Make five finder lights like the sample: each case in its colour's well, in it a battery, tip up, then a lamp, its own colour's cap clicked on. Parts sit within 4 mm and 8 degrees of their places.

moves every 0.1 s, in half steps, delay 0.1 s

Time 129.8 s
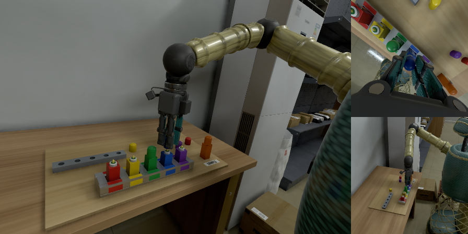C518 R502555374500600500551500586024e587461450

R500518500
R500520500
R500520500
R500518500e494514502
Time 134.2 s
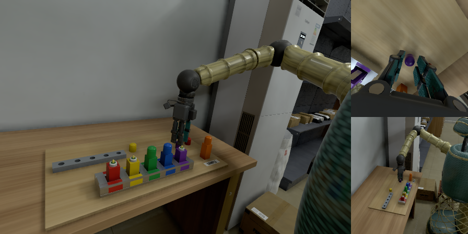C518 R513573416500600500551500586033e616476465

R502516500e500514504
hold
hold
hold
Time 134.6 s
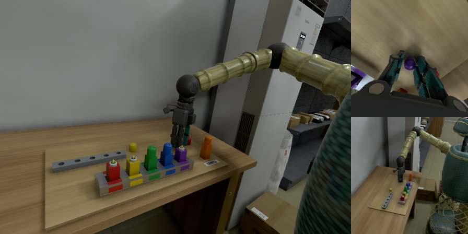C518 R514577416500600500551500586033e615478466

R500500500500500500477
hold
hold
hold
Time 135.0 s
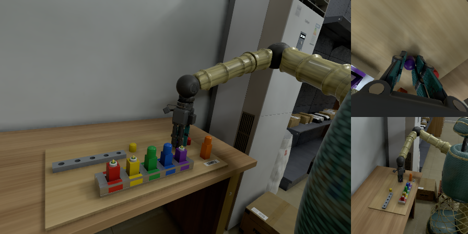C518 R514577416500600500551500586025e615478466

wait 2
R500482500
R498460498
R499432488e510468493
R499414476e509460488
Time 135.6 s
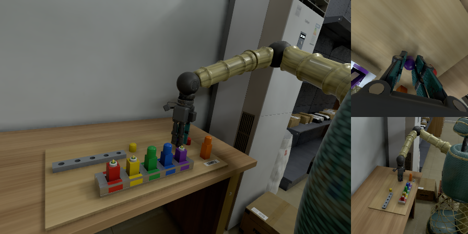C518 R514575416500600500551500586024e616476465

R500414454e497454484
R500428432e481456481
R497454414e463462478
R497476402e451470477
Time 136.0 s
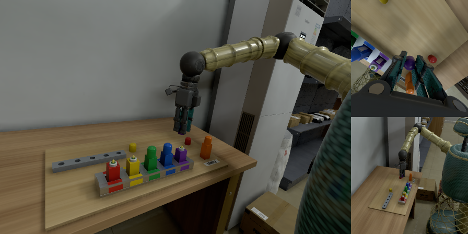C518 R514556407499600500551500586024e616466462

R499488402e447478477
R501496412e449482477
R499508440e461494484
R498516466
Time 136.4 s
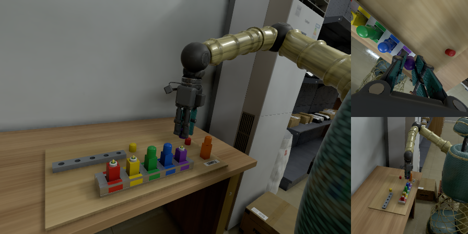C518 R514552386500600501551500586024e605460457

R499516488
R500512498
hold
hold
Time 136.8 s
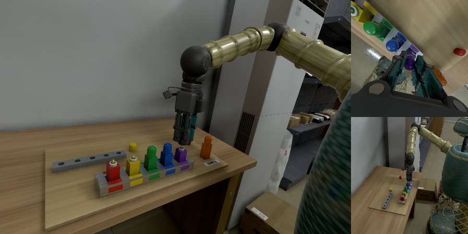C518 R513555382500600500551500586024e601461456

hold
R500506498
R500512498
R500518500
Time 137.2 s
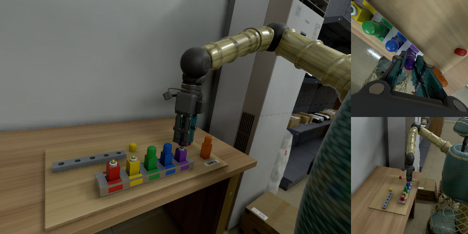C518 R514556382500600500551500586024e601461456

R500520500
R500520500
R500520500e494514504
R500518500e494514504
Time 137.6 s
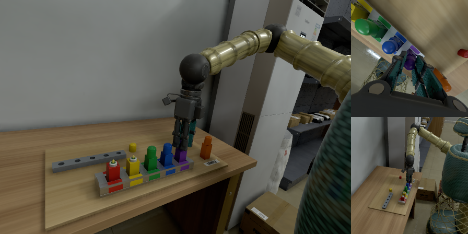C518 R513560382500600500551500586024e600463456

R500522500e494514504
R500522498
R500520498
R502512500
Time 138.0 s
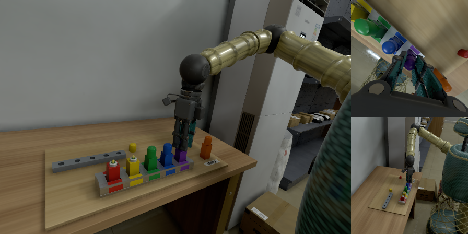C518 R513560382499600501551500586024e599464456

R502502500
hold
R500500498
hold
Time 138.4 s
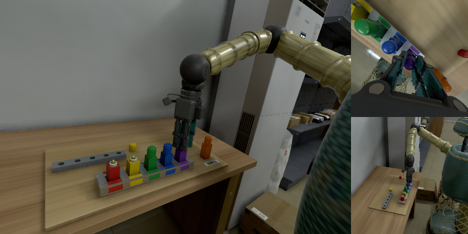C518 R513560382499600500551500586024e600463456

hold
hold
R500502500500500500514
hold
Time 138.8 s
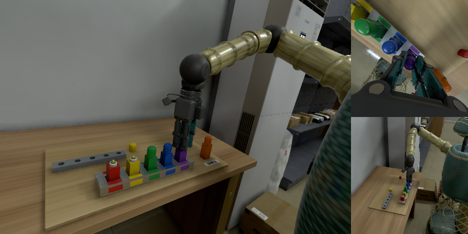C518 R513560382499600500551500586024e600463456

hold
R500500500
hold
hold
R500496500
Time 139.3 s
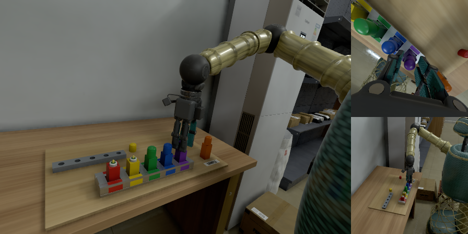C518 R514560382500600500551500586039e600463456

R500480500
R500464500e512488499
R502454502e516486499
R503458514
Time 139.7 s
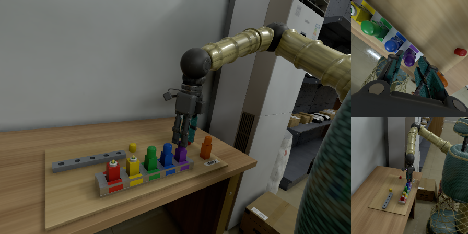C518 R514555382499600500551500586039e601461456

R511472549
R518488581e569512524
R525502601e578526530
R526512608e579530528
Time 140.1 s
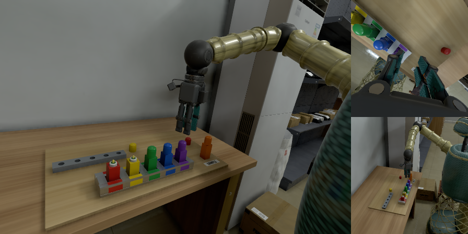C518 R516550392499600500551500586039e611460458

R524516605e571528522
R524522603e567530520
R523540597e557536519
R519556585e541540516
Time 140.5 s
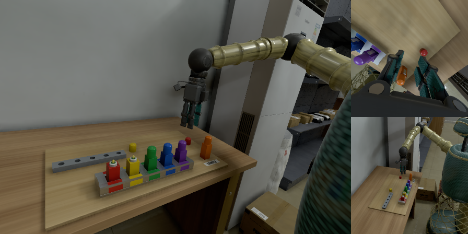C518 R522554418499600500551501586039e628467464

R513564555e521538513
R505560524
R500542506
R498520500
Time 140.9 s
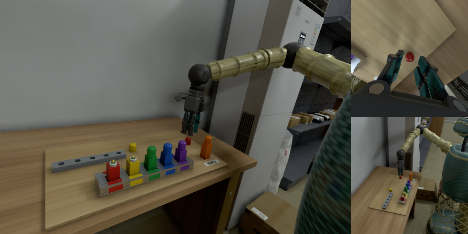C518 R524567428500600500551500586039e633475467

R500508498
hold
hold
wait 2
R500512500500500500495
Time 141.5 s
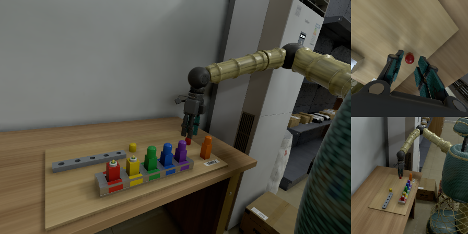C518 R524569428500600500551500586039e633476467

R500526500
R500530500
R498528500e492516504
R498522498e494518504
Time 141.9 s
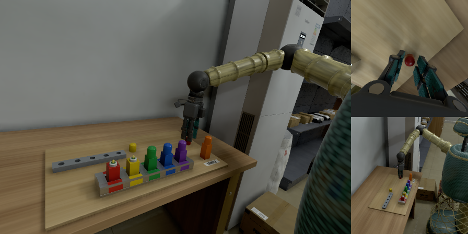C518 R524574428500600500551500586034e632478468

R500516498
hold
R500500500
hold
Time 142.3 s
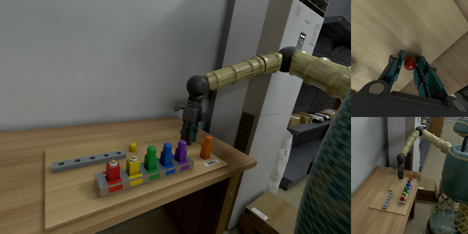C518 R524577428500600500551500586034e631480468

hold
R500500500500500500477
hold
hold
hold
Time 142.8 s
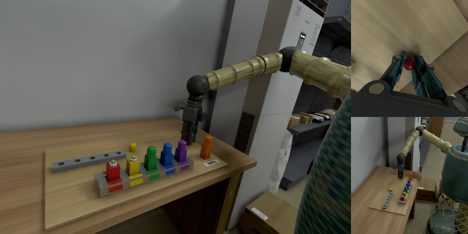C518 R524577428500600500551500586024e631480468

hold
hold
R500482500
R500462498
R498442496e504474492
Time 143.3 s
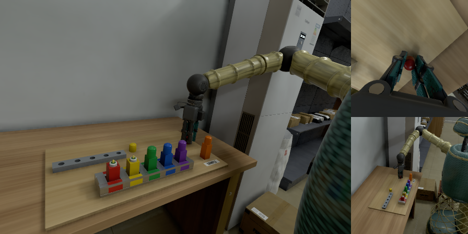C518 R524575429499600500551500586024e631480468

R491434489e500472492
R472440464e471468488
R453452437e439470485
R440464421e419472482
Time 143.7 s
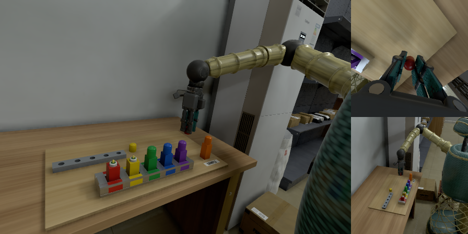C518 R520562423499600500551500586024e630473466

R437472414e411474477
R437480412e407478473
R437484412e408482469
R435486412e408484467
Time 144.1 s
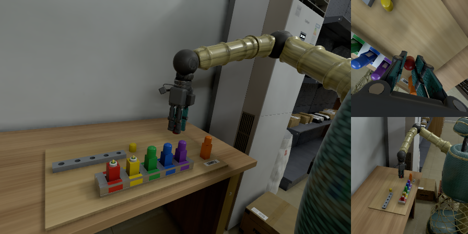C518 R507556404500600501551500586024e611467461

R435488412e406488463
R435488412e408490459
R437490412e412490455
R435488412e413492451
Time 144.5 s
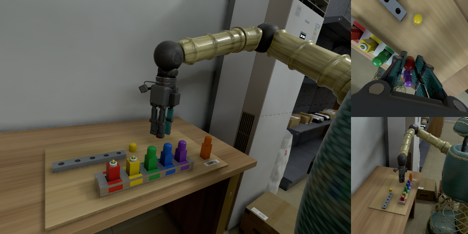C518 R492553385500600500551500586024e590464453

R435490412e413494447
R435492412e415496443
R437494412e419500442
R438498417e425502442
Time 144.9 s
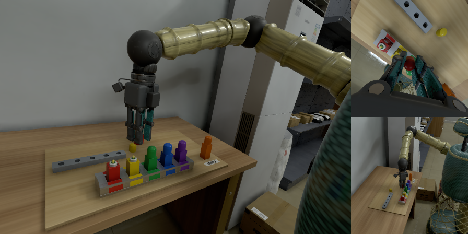C518 R478551366500600500551500586024e570462441

R444502425e431506444
R461512446
R478520469
R491518487
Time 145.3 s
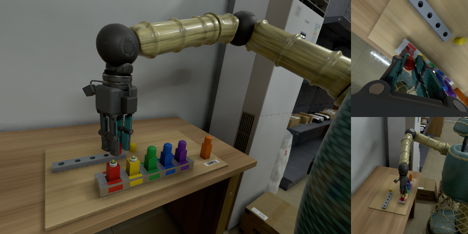C518 R468553352500600500551499586024e556463429

R498512498
hold
hold
hold
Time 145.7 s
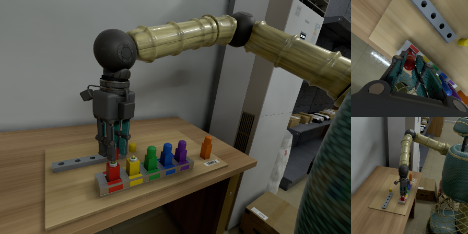C518 R467555351500600500551500586024e554465428

R500506500
R500514500
R502518500
R502520500
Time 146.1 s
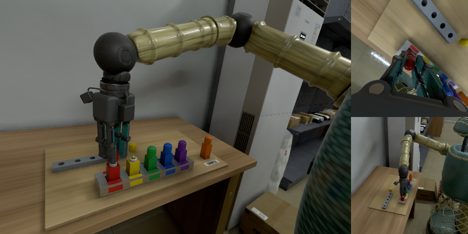C518 R467557351500600500551500586024e553465428

R500520500
R500520498e494516502
R500518498
R500522500
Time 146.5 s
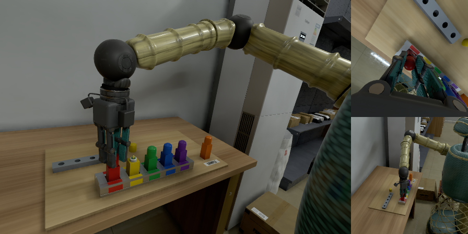C518 R467560351499600500551500586024e553467428

R500524500
R500522500
R502510500
R502502500
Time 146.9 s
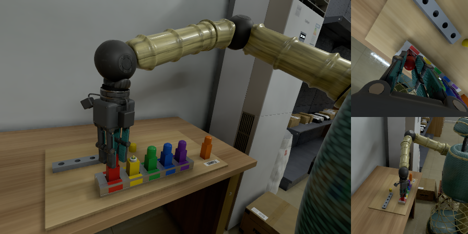C518 R467560351499600500551500586024e553467428

R502500498
R502500498500498498500
hold
hold
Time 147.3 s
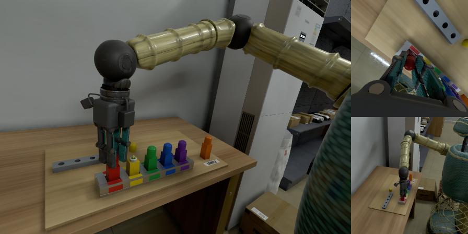C518 R467560351499600500551500586024e553467428

R502500500498500498514
hold
R500500500
hold
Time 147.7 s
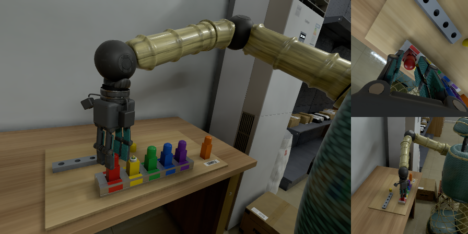C518 R467560351500600499551500586038e553467428

hold
hold
R500484500
R500468500e506486498
R500456500e510482501
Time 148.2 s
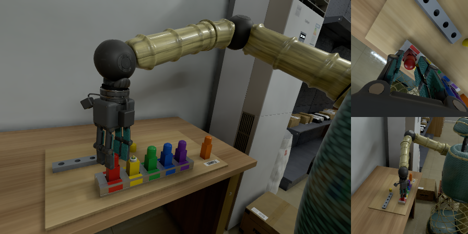C518 R467559351500600499551500586038e553466428

R500456508e512482503
R500468534e523486515
R503484562e534500532
R505498586e542510542
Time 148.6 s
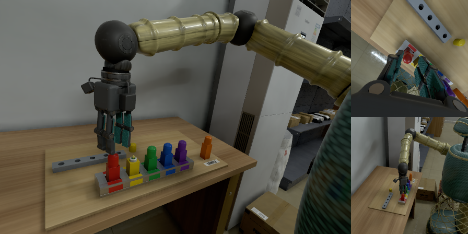C518 R467551354500600500551500586038e556463429

R505506598e544514544
R505510600e546516545
R507514601502500500500e544518542
R507520599e540520538
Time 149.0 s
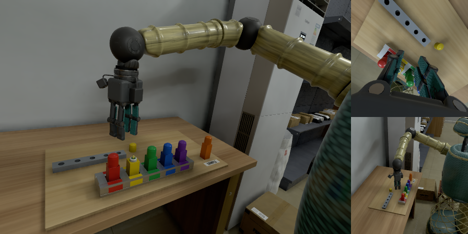C518 R468551374500600499551501586038e566466439

R505526594e536522534
R503542584e526530529
R502558568e517536525
R502560540e507534516
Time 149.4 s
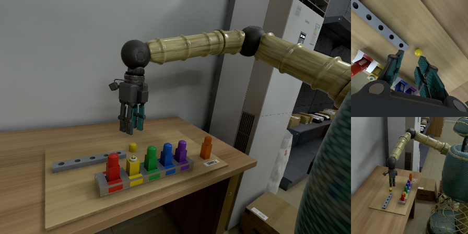C518 R469556393500600500551500586038e574471447

R501552516e500526508
R500532500
R500514498
hold
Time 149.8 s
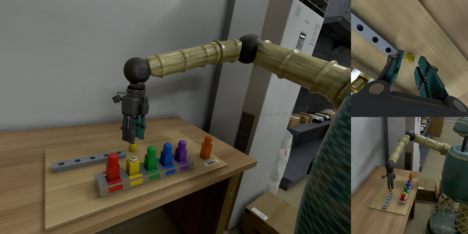C518 R469568400500600500551500586038e574477449

R500502500
hold
hold
R500512500500500500495
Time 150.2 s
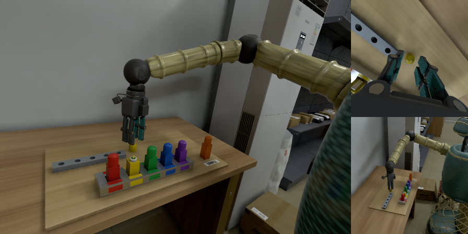C518 R469569400500600500551500586038e574477449

R500526500
R500532500
R500528500e496520504
R500522500
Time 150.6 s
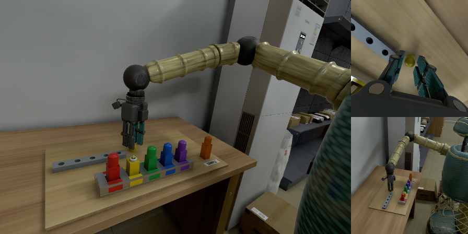C518 R469574401500600500551500586033e573479449

R500516500
hold
hold
hold
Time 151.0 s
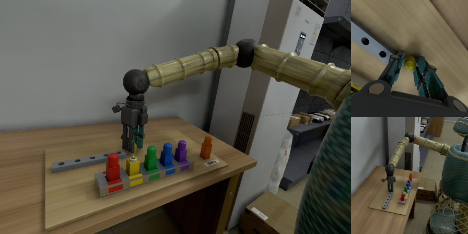C518 R469577400500600500551500586033e572482449

R500500500500500500477
hold
hold
hold
hold
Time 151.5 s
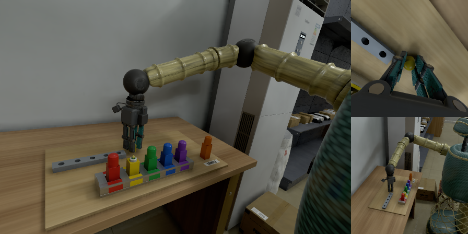C518 R469577401500600500551500586024e573482449

hold
R500484498
R500466496
R503438488e510468497
R505418476e510460493
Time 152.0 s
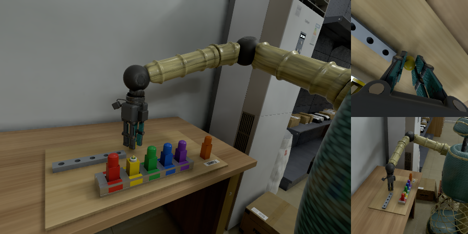C518 R469572400500600500551500586024e573479449

R510418455e505454486
R514432435e493456480
R517452417e487462477
R519470407e479470475
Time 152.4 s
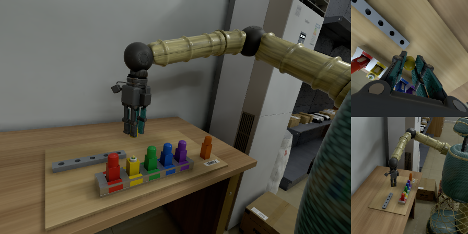C518 R472556389500600500551500586024e574470446

R519484401e474474471
R519490403e472480470
R519494411e471486472
R514496427e475486475
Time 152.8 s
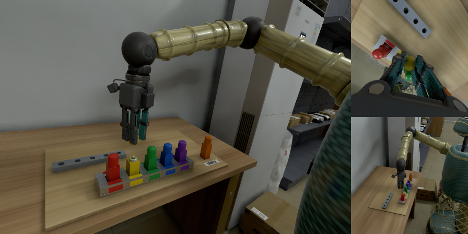C518 R476552368500600501551500586024e569464440

R511508451e481496483
R505516474e486508493
R503516490
R500512498
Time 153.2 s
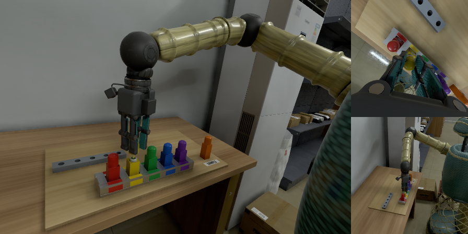C518 R478554358500600500551500586024e564463436

hold
hold
hold
R500506500
R500512500
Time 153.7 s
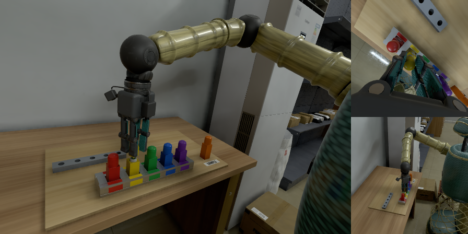C518 R478556358500600500551500586024e564463436

R500516500
R500518500
R500520500
R500520500
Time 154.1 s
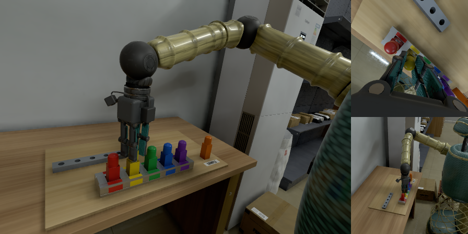C518 R478559358500600500551500586024e563465436

R500518500
R500522500
R500522498
R500520498e498518506
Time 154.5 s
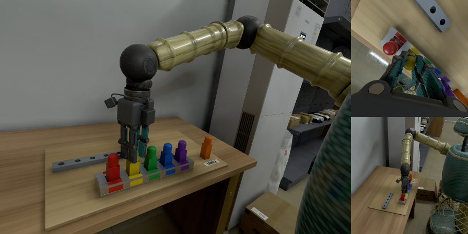C518 R478560358500600500551500586024e562465436

R500512500
R500502500
hold
R502500498
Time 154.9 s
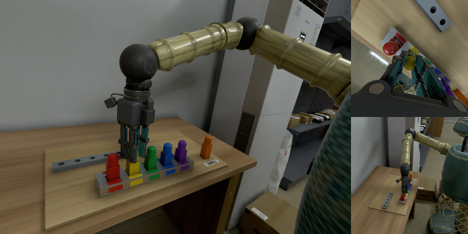C518 R478560359500600500551500586024e562466436

hold
hold
R500502500498500498514
hold
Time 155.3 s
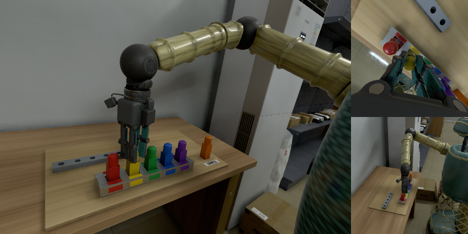C518 R478560358500600500551500586024e563465436

hold
hold
hold
hold
R500482500
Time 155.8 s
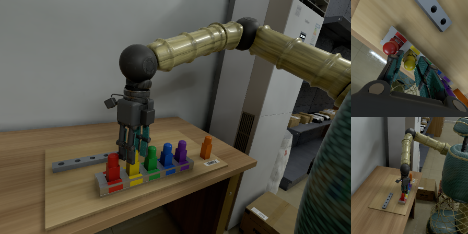C518 R478560358500600500551500586038e562466436

R500462500
R500432498e516468497
R500410498e520462497
R500408498e522460495
